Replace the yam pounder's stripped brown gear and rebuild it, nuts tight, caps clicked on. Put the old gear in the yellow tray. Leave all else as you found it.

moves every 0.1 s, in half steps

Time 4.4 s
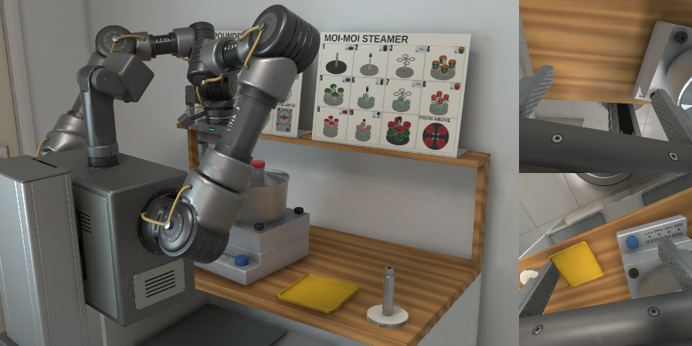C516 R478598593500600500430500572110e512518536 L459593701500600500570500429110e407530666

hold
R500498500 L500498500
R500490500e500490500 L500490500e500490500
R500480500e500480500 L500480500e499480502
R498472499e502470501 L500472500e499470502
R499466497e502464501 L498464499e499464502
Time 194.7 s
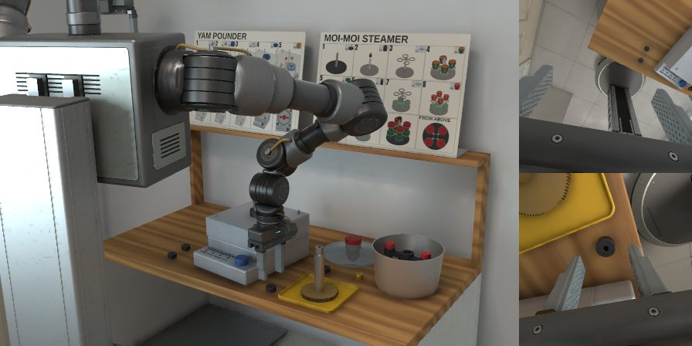C516 R504664602500600500432500427050e555559592 L398530708500600500592500461110e362467656

hold
hold
hold
R501510498
R501520498
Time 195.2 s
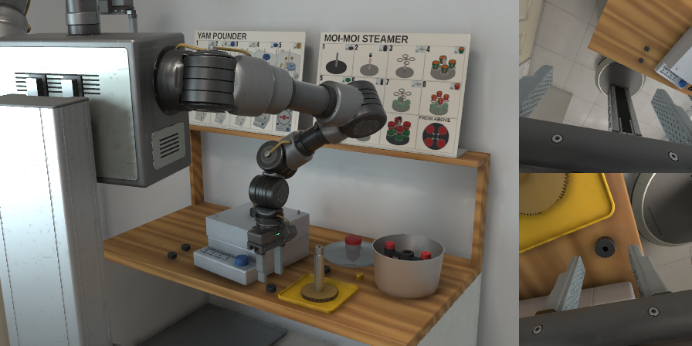C516 R504664602500600500432500427050e555560591 L398530708500600500592500461110e362467656

R500532500
R500542500
R502536501e496536483
R502522501500500500460e498528482
R501512498500500500460
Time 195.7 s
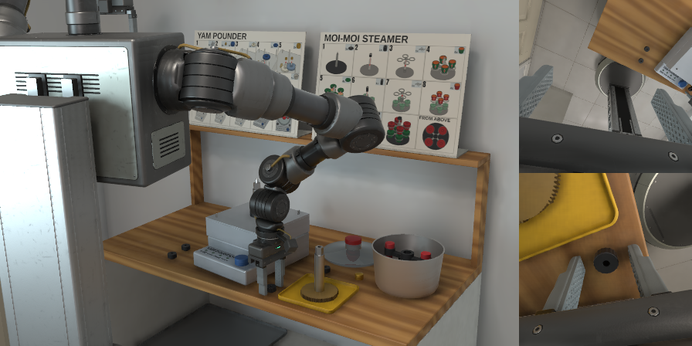C516 R504673603500600500432500427050e554568588 L398530708500600500592500461110e362466656

R501504498500500500460
R500500500501500498460
R500500500501500498469
R498500499500500500500
hold
hold
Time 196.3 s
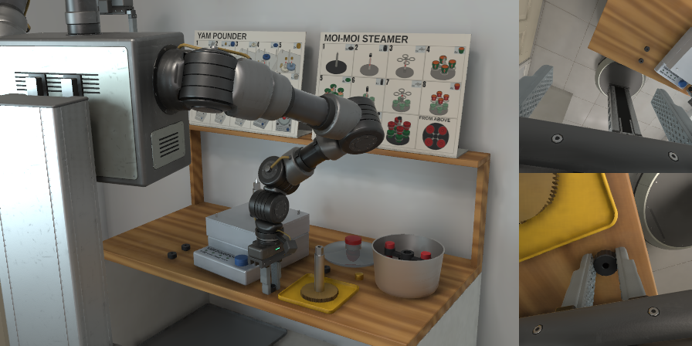C516 R504674603500600500432500427024e554568588 L398530708500600500592500461110e362466656

R501484498
R500468500
R499452502
R500442500500498500500
R500448500500490500500
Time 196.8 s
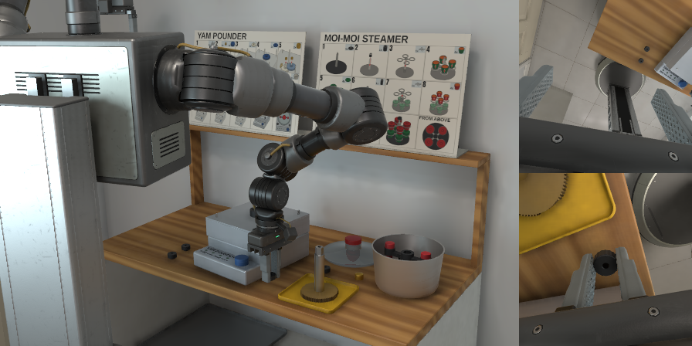C516 R504664602500600500432500426024e556562588 L398530708500600500592500461110e362466656

R500458500498478499500
R501460503498452499500
R502456505500426500500e504458512
R507454516500410500500e504452512
R510452528500398500500e502450512
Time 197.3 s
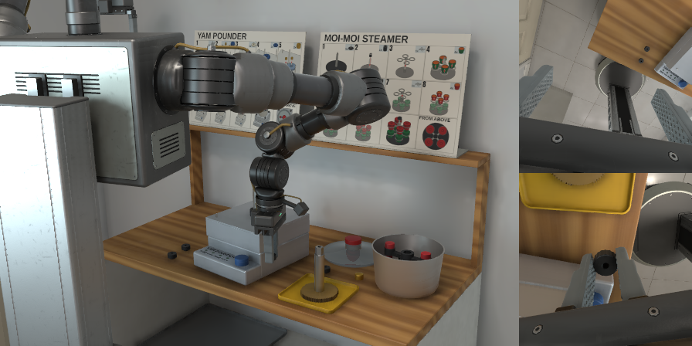C516 R505652604500600500479500402024e557552591 L398530708500600500592500461110e362466656

R513452537500392500500
R515456543500392500500
R518460548500392500500
R519464549498394499500e496460511
R519470550500394500500e493458512
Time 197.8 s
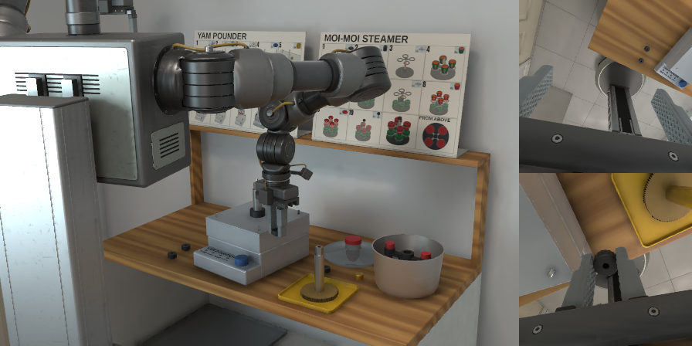C516 R510640616500600500571500430024e557540593 L398530708500600500592500461110e362466656

R520474553500392500500
R521480556500392500500
R522486558502392501500
R524488559502392501500e487478516
R524490559501392498500e482476523
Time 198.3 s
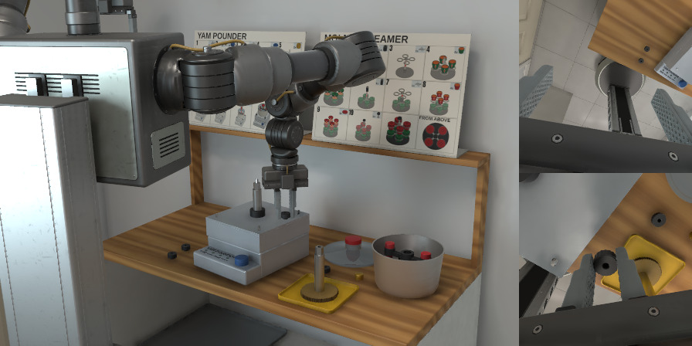C516 R515635631500600500597500524024e554533597 L398530708500600500592500461110e362467656

R524488559501392498500e479476526
R524488559500392500500e476472527
R521488560500392500500
R522490558500392500500e481492520
R522490554502400501500e482496519
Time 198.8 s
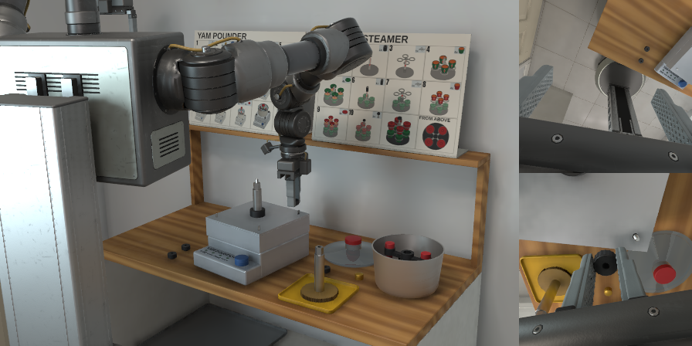C516 R521632647500600500531500595024e548527605 L398530708500600500592500461110e362467656

R519492544500416500500e478492522
R513492533501440498500
R507496520500464500500
R503498508500482500500
R501498503
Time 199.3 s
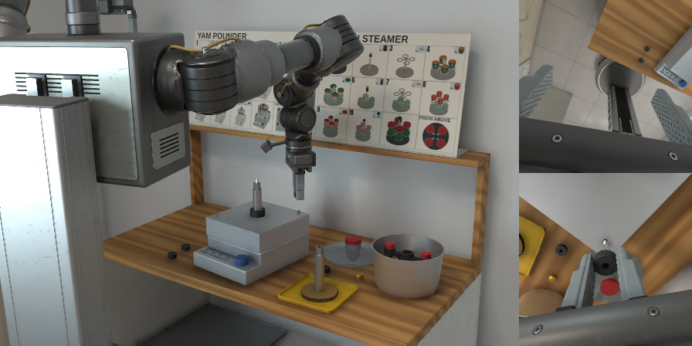C516 R525631655500600500482500598024e544526608 L398530708500600500592500461110e362467656

hold
hold
R498508499
R498518499
R498530499
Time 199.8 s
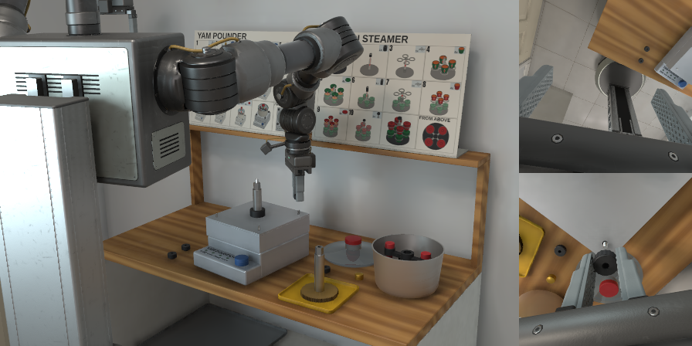C516 R524633655500600500482500598024e543527609 L398530708500600500592500461110e362467656

R498538499
R500532500
R500524500
R500516500
R500514500
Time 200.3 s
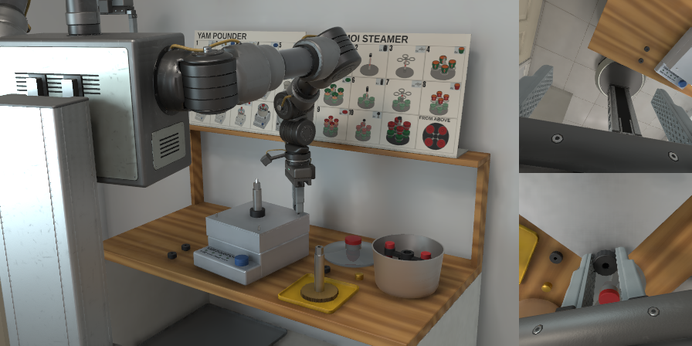C516 R524640655500600500482500598024e542532610 L398530708500600500592500461110e362467656

hold
hold
hold
R500502500502546501500
R500502500502592501500
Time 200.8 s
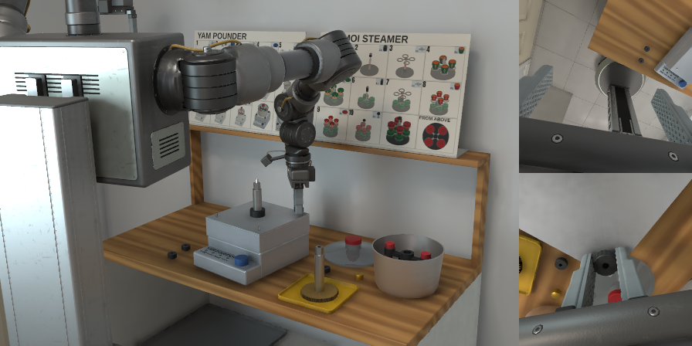C516 R524641655500600500495500600024e543534610 L398530708500600500592500461110e362467656

R500502500502612501500
R500502500502612501500
R500502500500612500500
R498502499500614500500
R498502499500614500500
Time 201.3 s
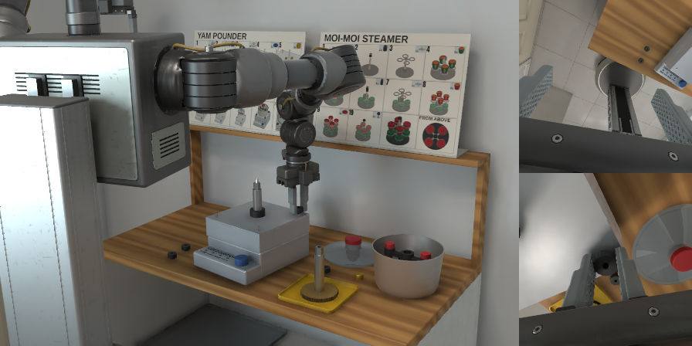C516 R524641655500600500584500554024e546541607 L398530708500600500592500461110e362467656

R499502497500612500500e505518493
R499502497500612500500
R497502497500612500500
R497502497500612500500
R496502499500614500500
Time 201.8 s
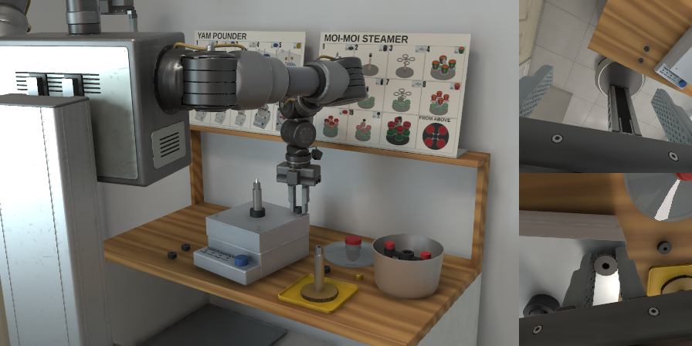C516 R525641655500600500589500455024e547547605 L398530708500600500592500461110e362466656

R496502499500614500500e501514498
R496502499500612500500e500502500
R494502498500612500500
R494502498500612500500e497504503
R494502500499614502500
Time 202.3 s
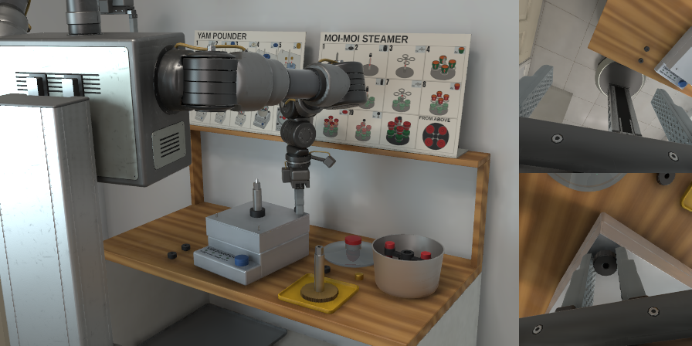C516 R525641655501600500493500400024e547549604 L398530708500600500592500461110e362466656

R494502500499612502500e499496504
R496502500500612500500
R496502500500614500500e500498500
R495502502501612503500
R495502502502612501500e500500500
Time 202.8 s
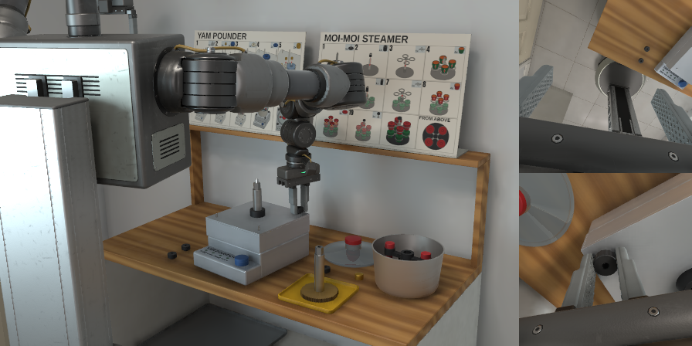C516 R525641655500600500410500456024e547549604 L398530708500600500592500461110e362467656

R495502502502614501500
R497502503502612501500e500496500
R497502503502612501500
R497502503500606500510e499512497
R497502503500568500500
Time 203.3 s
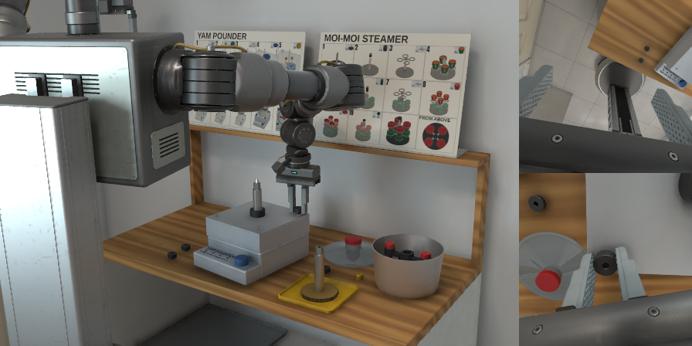C516 R525641655500600499414500551024e547550604 L398530708500600500592500461110e362467656

hold
R499502502
hold
hold
hold
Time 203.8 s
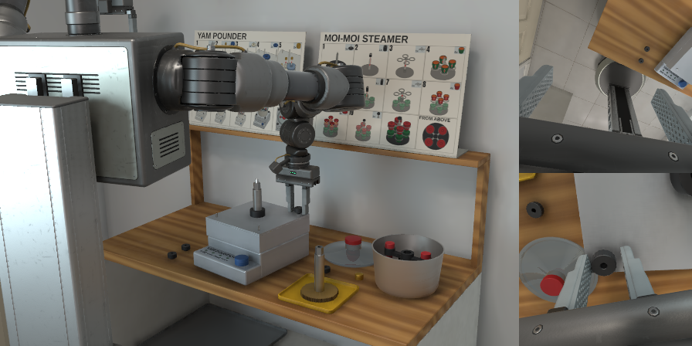C516 R524642655500600500416500554034e547551604 L398530708500600500592500461110e362466656

hold
hold
R500500500500452500500
R500500500500402500500e500478506
R498498499500384500500
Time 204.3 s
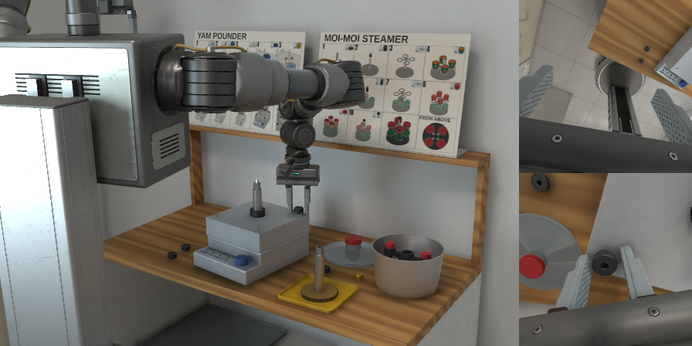C516 R524642655500600500401500510034e547549605 L398530708500600500592500461110e362467656

R498498499500382500500
R500498500500382500500
R500500500500382500500e494474510
R500500500500382500500
R500500500500382500500
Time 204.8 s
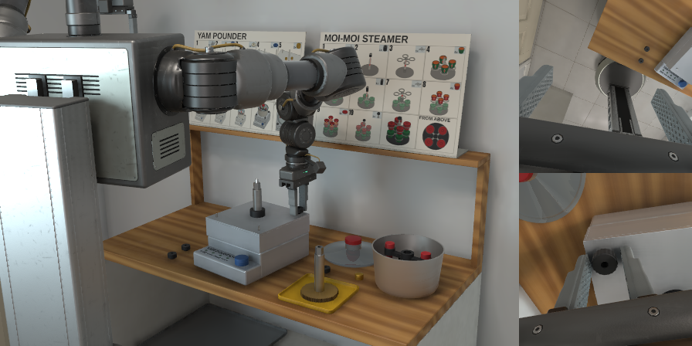C516 R524642655500600500447500415034e546542607 L398530708500600500592500461110e362467656

R498500499500382500500e492474510
R500498500500382500500
R500498500500382500500
R500500500500382500500
R500500500500382500500e498488506
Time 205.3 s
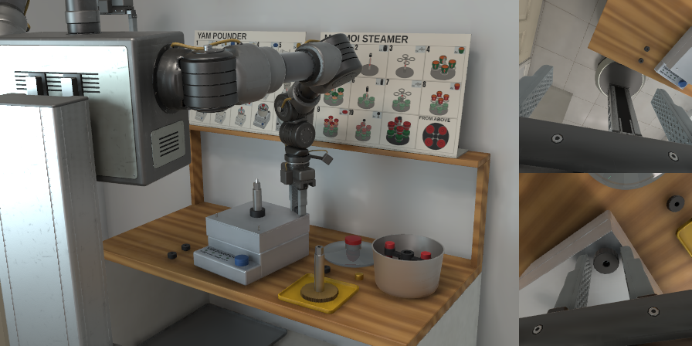C516 R524642655500600500544500410034e543536609 L398530708500600500592500461110e362466657

R500500500500382500500e502498501
R500498500500382500500
R501498498500382500500e497496501
R500500500500382500500e505506498
R500500500500382500500
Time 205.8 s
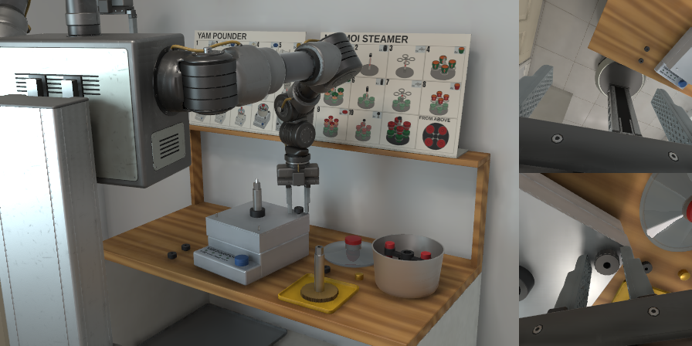C516 R524642655500600500599500511034e543535609 L398530708500600500592500461110e362467656

R500500500500382500500e502498501
R500500500500382500500e505506498
R501500498500382500500e501502498
R501500498500390500466e503506497
R500500500500430500500
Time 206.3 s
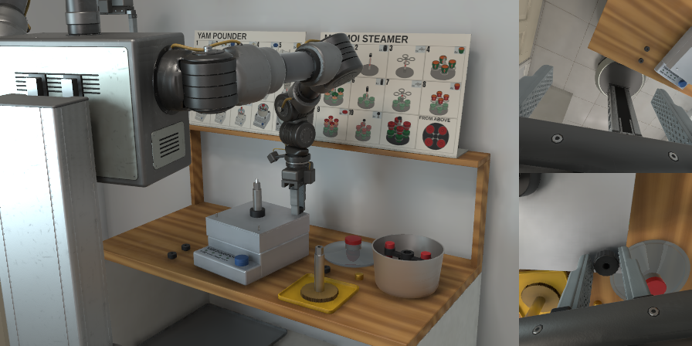C516 R524642655500600500545500589030e544535609 L398530708500600500592500461110e362467656

hold
hold
R498500499500508500500
R498500499500550500500
R498500499500594500500
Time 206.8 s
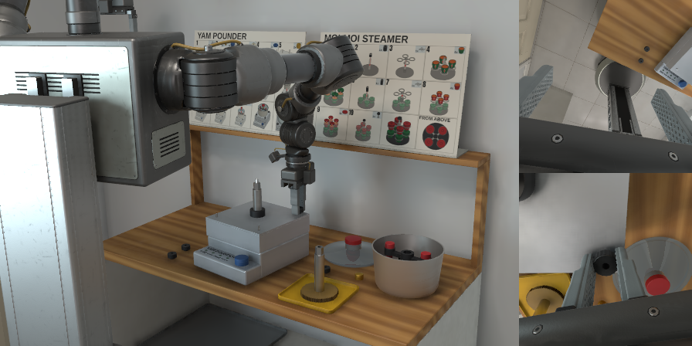C516 R524642655500600500559500581024e544537609 L398530708500600500592500461110e362466656

R498500499500614500500
R498500499500618500500
R498500499500620500500
R498500499500620500500
R496500499500618500500
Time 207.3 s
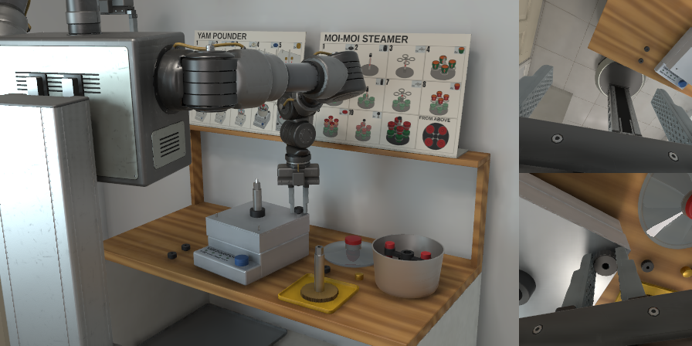C516 R525642655500600500599500483024e546544606 L398530708500600500592500461110e362466656

R496500499500620500500
R496500499500618500500
R496500499500620500500e502518494
R496500499500618500500e501502498
R496500499500618500500
